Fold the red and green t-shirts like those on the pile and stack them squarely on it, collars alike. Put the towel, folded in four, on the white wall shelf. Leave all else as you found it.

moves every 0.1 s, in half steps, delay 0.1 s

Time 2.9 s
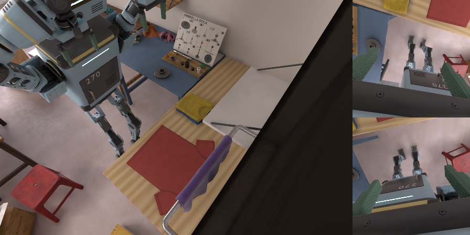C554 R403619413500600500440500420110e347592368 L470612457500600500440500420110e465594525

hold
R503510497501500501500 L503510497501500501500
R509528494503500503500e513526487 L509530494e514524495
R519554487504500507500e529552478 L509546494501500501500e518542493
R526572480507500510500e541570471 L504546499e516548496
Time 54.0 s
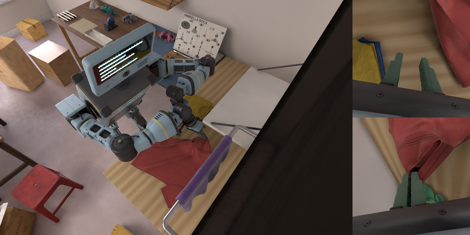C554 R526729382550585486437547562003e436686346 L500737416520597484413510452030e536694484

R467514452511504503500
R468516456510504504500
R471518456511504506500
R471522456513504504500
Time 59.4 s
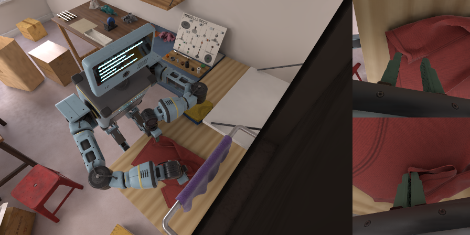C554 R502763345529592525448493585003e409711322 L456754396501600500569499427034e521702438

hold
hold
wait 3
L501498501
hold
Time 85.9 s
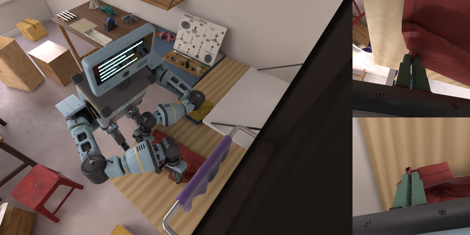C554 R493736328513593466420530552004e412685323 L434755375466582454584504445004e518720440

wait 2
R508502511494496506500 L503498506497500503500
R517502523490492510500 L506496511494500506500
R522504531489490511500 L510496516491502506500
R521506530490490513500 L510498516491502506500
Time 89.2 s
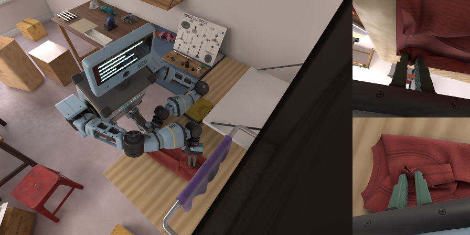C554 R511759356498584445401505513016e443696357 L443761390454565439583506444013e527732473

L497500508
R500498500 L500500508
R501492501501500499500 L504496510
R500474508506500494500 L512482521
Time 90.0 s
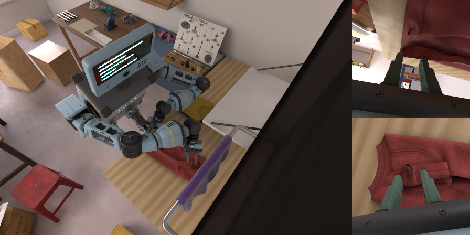C554 R511753359501587450401509513032e441693353 L446757396454565439583506444028e530728480

hold
hold
hold
B500500501
B500500511
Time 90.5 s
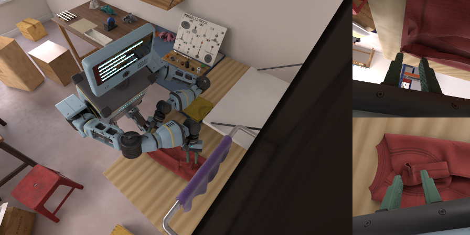C554 R511753359501587450401509513032e441693353 L446757396454565439583506444028e530728480

B500500525
L499500501 B500500534
B500500530
B500500516
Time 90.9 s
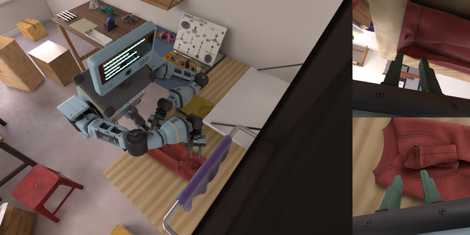C554 R518753367505587451401509506032e447693356 L450757400459565436587506450028e528728488

hold
hold
hold
hold
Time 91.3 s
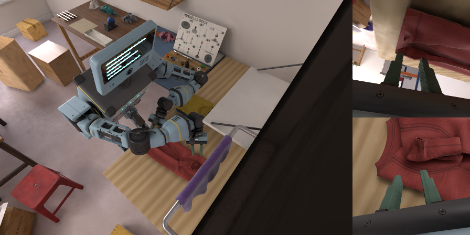C554 R519753369506587451401509504032e450693358 L451757401460565435587506451028e527728492

hold
B496500500
B485500500
B473500500
B469500500
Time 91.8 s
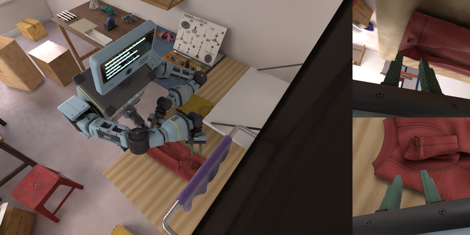C554 R517754371505587451400509504032e448693359 L448757403459565435587506451028e525728493

B478500500
hold
hold
hold
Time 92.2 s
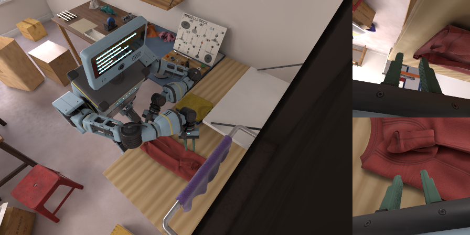C554 R509753377506587451401509504032e440693365 L441757408460565435587506452028e517728499

hold
hold
hold
hold
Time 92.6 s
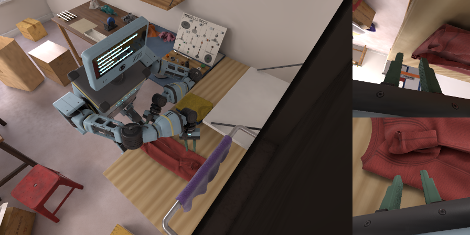C554 R510753376506587451401509504032e441693364 L442757408460565435587506451028e518728499

hold
hold
R469486483511506497497 L504494501506502497500
R438474465524512493497 L507490501511504492500
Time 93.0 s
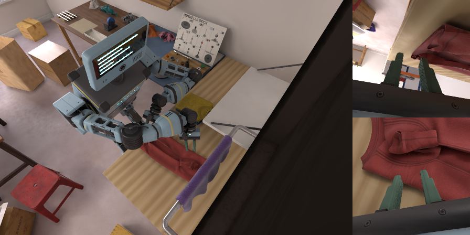C554 R509753376506587452401509505030e441693364 L442757408460565436587506451028e518728499

R424470457528516492500 L507488501513504490500
R423476467528516492500 L508492503513504490500
R424480476528516492500 L511494506514504492500
R424486482528516492500 L513494507514504492500
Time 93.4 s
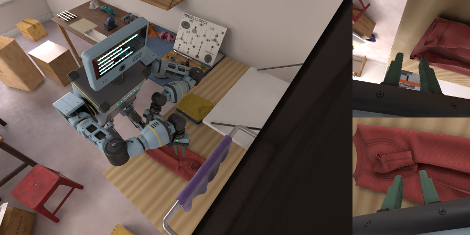C554 R494747368507595470403513518029e428690344 L444755409463574443586504449028e520722494

R424492488528516492500 L514494506513504490500
R424494496528514492500 L514496506513504490500
R426496505530514493500 L514498506513504490500
R431498512530516493500 L517500506513504490500e504470484
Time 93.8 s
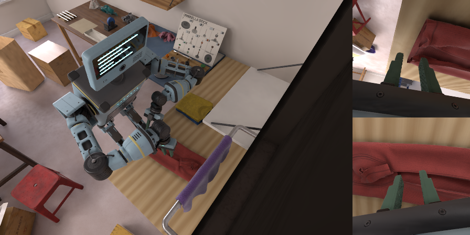C554 R479745366511599487406514530029e411692328 L446754410466580451585504447028e521716490

R436500518527516493500 L518500507514504492500e504472487
R437504525526514495500 L517500509514504492500e503474486
R436512535523512497500 L518502507514502489500
R434520539518512499500 L520504509516502487500
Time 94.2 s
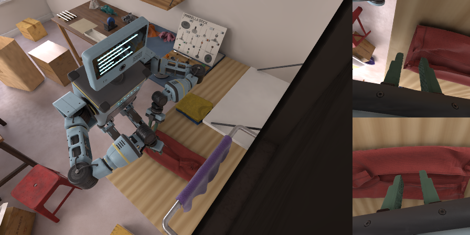C554 R463745371516598508411511544029e395697320 L451754412471588462583503445028e522710487

R432530544517510500500 L524510510516500487500
R426538550518510499500e445526487 L525512512516500487500
R423546553518510499500 L525514512516502487500
R426546553516510499500 L525514509514502489500
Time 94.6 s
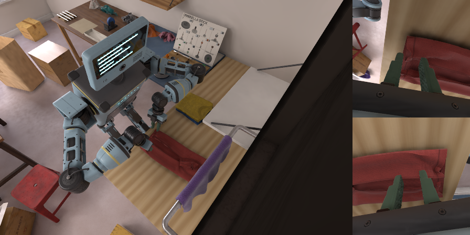C554 R447752381518596520415505553029e384702317 L456756414480594473583502445028e522706483

R454530533511506500500 L517510506510500493500
R484510513
hold
hold
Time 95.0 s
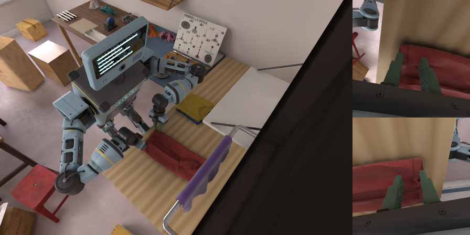C554 R439757387519595525417501556029e377707316 L459757415483596478583502444028e522705482

hold
hold
R503510500500500500506 L499510496496500501507
R501522501501500499500 L497520491493500504500
R501526504503500497500 L496524490491500506500
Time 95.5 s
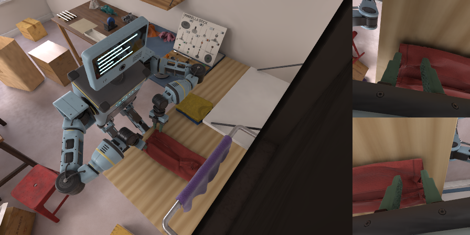C554 R439759387519595525417501556035e377708316 L458759414483596476583501444035e522706482

R501524504501500496500 L496522490491502506500
R501514501 L497514494
hold
hold
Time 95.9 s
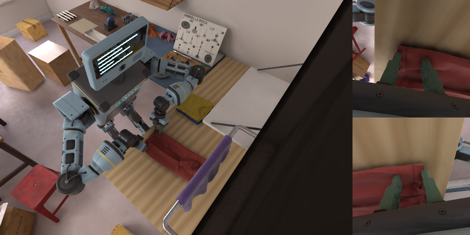C554 R440763388521594526417502556035e376711316 L458762413480594472583501444035e522710484

R500500500
R500502500
R500506500 L500504500
R500510500 L500508500
R500512500 L500510500
R500512500 L500512500
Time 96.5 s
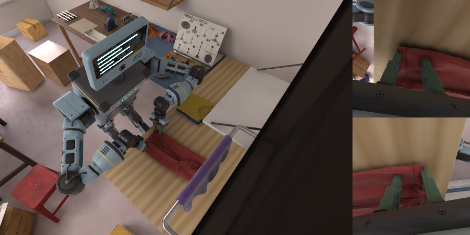C554 R440764388521594526417502556035e376712316 L458763413480594472583501444035e522711484

R500510500 L500512500
R500510500 L500510500
hold
R500500500 L500498500
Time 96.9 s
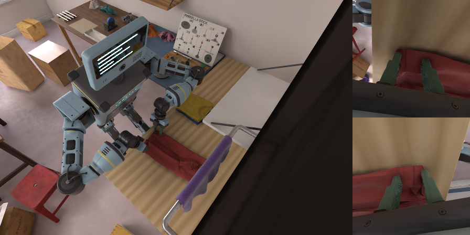C554 R440765388521594526417503556035e375713317 L458765413480594472583501444035e522712485

hold
hold
hold
hold
hold
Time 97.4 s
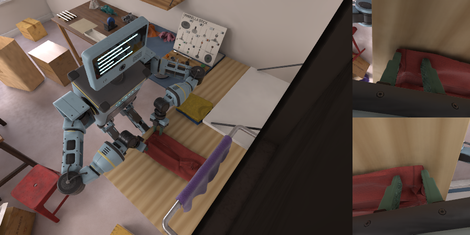C554 R440765388521594526417503556035e376713317 L458765413480594472583501444035e522712484

L501502499
R500502500 L501504499
R500504500 L499506499
R501506501 L499506499
hold
L499508499
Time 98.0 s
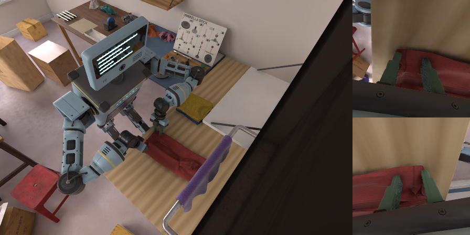C554 R440765388521594526417503556035e376713317 L458765413480594472583501444035e522712484

R501506499501500501490 L500506497501500501490
R503506497501500501490 L501506499501500501490
R503506497500500500490 L503508497500500500490
R504506499 L504506499
R504506499500500500494 L504506499501500501494
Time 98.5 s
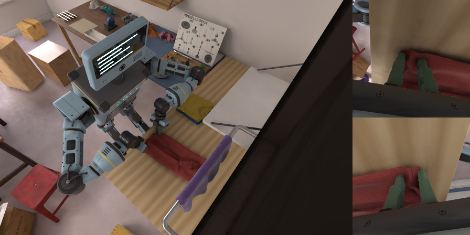C554 R440765388520594527417502556022e376713317 L458765412480594472583501444021e522712484

R504506496 L504508496
R504506496500500500494 L503508497501498501494
R504506496 L506508497
R504506496500500500496 L504506499501500499497
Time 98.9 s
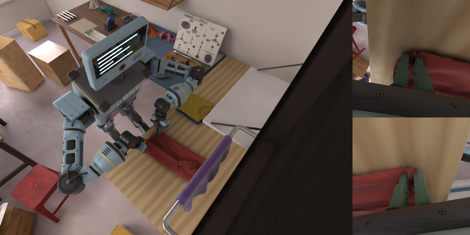C554 R441765387521594527417502556011e376713317 L458765412479594472583501444010e522712484

R506506497 L504508499
R506506497 L503508497500500500495
R504506496 L506508497
R504506496 L506508497
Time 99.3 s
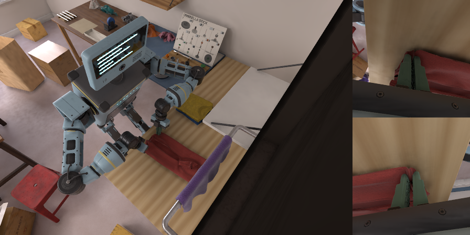C554 R441765387521594527417502556007e376713317 L459765411480594472583501444003e522712484

R504506496
hold
hold
hold
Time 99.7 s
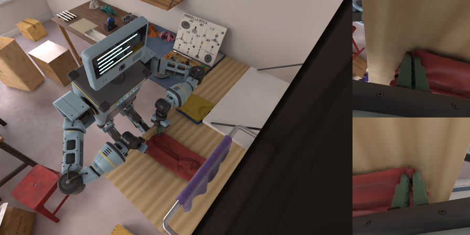C554 R442765387521594527417502556007e376713317 L459765411479594472583501444003e522712485

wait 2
R503492497 L504492499503500500500
R507476496499502501500 L507476496
R510466496 L510466493
R511462494 L510462493
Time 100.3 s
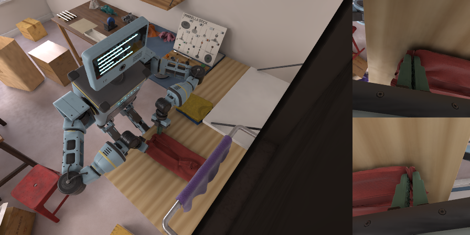C554 R443762386520594526417502556007e377712317 L460762410479594473583502444002e522711484

R513462490 L513462490500498500500
R519464487 L517464489
R523466486503500500500 L521466485
R526466483 L526468483
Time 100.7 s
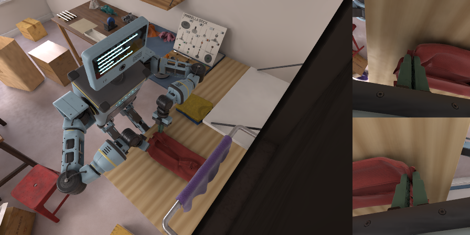C554 R446754384520594527417502556007e379708316 L464754408480594473583502445002e523706484

R527468482497502497500 L529468481499500496500
R530468479494502494500 L531468481496498493500
R534470478494502491500e507478499 L534470478493496493500
R537472475494504491500 L538474476493496493500
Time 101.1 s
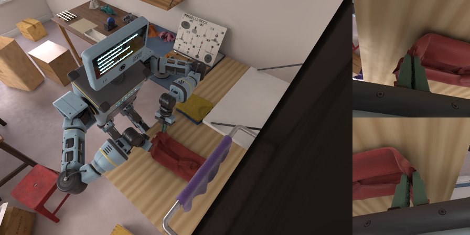C554 R452747380523594525418505557007e381704316 L470747404483594471584498445002e523702484

R538474474493504493500 L540476475494496491500
R540476472493504493500 L541478474494496491500e501476499
R544478471494504491500 L543478472494496491500e501480499
R546482469494504491500 L544480471494496491500e500488497
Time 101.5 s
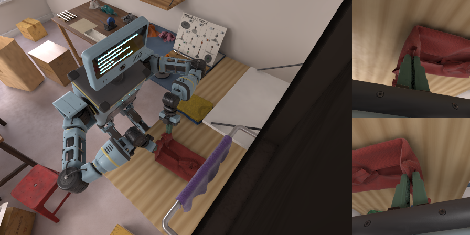C554 R461742374529594520420513559007e384701317 L479742398490593466585491448002e523698484

R546484469494504491500 L546484469494496491500
R546486469493504493500 L548486469494498491500
R547490468493504493500 L548490469493498493500
R548492467494502491500 L548490469493496493500
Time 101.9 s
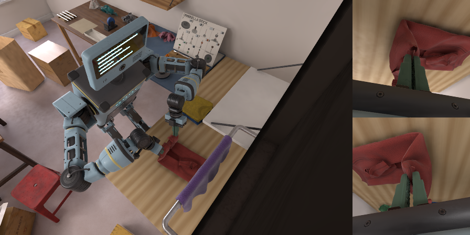C554 R471738367535593514423520560007e387699317 L489738392496593462585484450002e523696483

R548494467494502491500 L548494469494496491500
R547496465494504491500 L548496467494496491500
R548500467494504491500 L548502469494496491500
R547502468493504493500e521496507 L548504469494496491500
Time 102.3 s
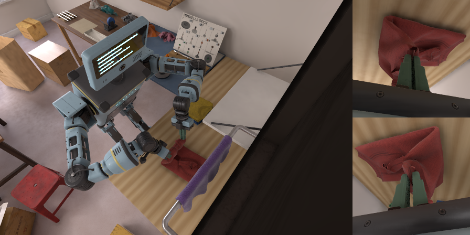C554 R482737360541591510426527561007e391699319 L499737385502591458586477454002e523695481

R546506469493504493500e517496506 L547506471494496491500
R544508468494504491500 L544508471493496493500
R543510469 L543512472494498494500
R538512474 L540512475
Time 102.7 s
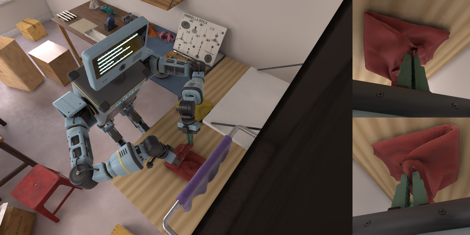C554 R492739353546589505429533562007e395699320 L509739378508589455585471457002e522697479

R524508485499500499500 L524508485
hold
hold
hold
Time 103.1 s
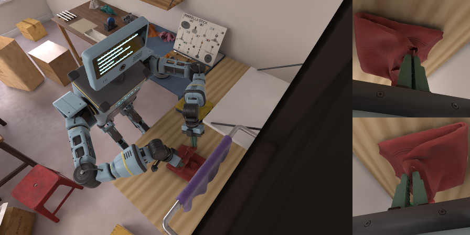C554 R496740351547588505429534562007e399700322 L514740375508588454585470457002e522698477

hold
hold
hold
R513506490 L514504492
R526512480 L530512482
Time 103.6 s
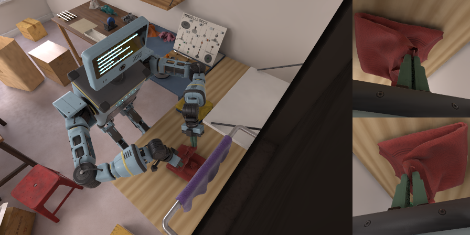C554 R496740350547588505429534562007e398700321 L514740375509588454585470457002e522698477

R533520479 L534520478e496500484
R531524481 L530524479e495504480
R526526480 L528526483
R524528482500500500500 L524528485500500500500
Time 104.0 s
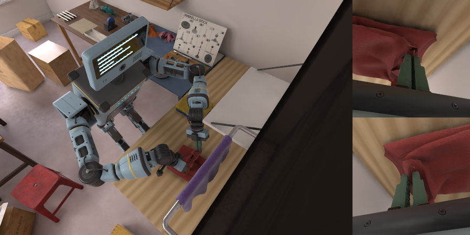C554 R503744346547588505429534562007e402702324 L521744371508589454585470457002e521699474

R521534485 L523530486
R519532487 L519532487
R514532492 L514534492
R510534493 L511534494
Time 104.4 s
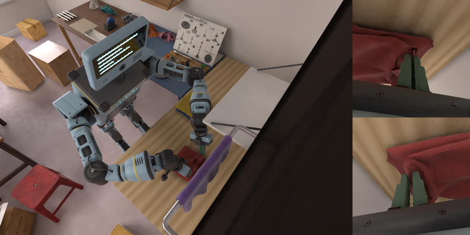C554 R508751343546588505429534562007e406705326 L525751368508589454585470457002e520702471

R506536494 L507536496
R504534496 L504536499
R501522499 L503522500
hold
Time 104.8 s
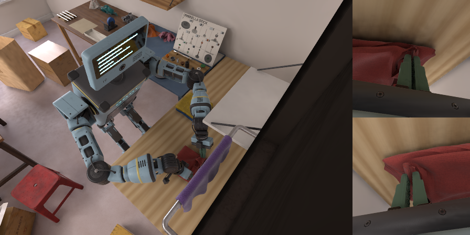C554 R509759342546589505429534562007e407709327 L526759367508589454585470457002e519706470

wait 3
L500500500
hold
R501500499
R503502497 L503502497
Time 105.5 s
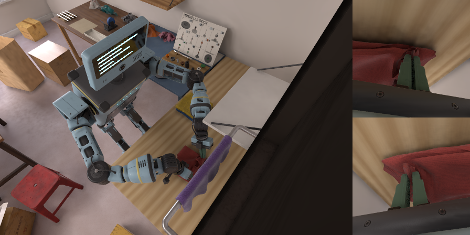C554 R509759342546588505429534562007e407709327 L527759367508588454585470457002e519707470

R504504496500500500513 L506504497500500500518
R507504493 L509502494
R510500493500500500520 L511500492500500500529
R514498492 L513498487
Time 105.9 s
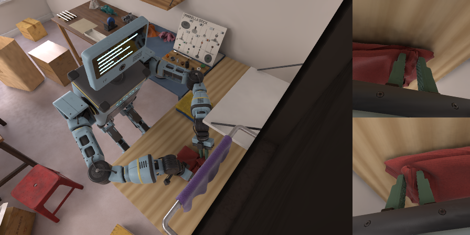C554 R510759341546588505429534562027e408709328 L528759366508589454585470457027e518707469

R517494489 L516496487
R520492486 L519492487
R519490485 L519488487
R519486487 L517486486
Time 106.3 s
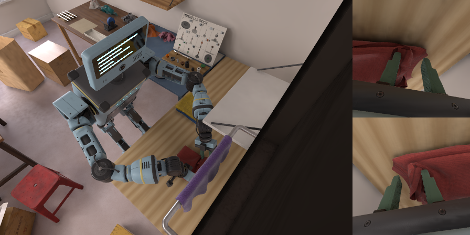C554 R514758338546588505429534562036e411709330 L532758363508589454585470457036e517707466

R514478489 L514478489
R507464496 L506462494
R500460500 L500458500
R497474500 L499476501
